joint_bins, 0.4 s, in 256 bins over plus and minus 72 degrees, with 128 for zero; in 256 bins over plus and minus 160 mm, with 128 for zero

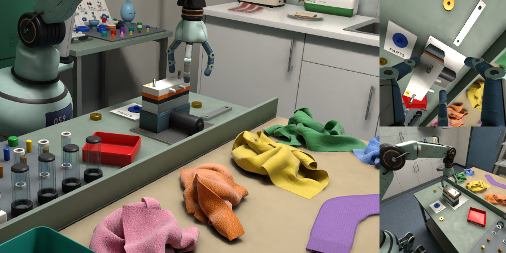R joints 11 27 66 2 76 -1, 560 -106 153, 1 0 -100, 98 -18 1, 97, tips 0 -58 147, 48 28 147, -48 28 147. Torso joints 148. Base. Camera 1171 -1480 570, -37 86 -36, 91 42 6

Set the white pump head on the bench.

138 126 137 130 122 117 145 128 137 128 121 124 128 135 124 128 128 128 128 128
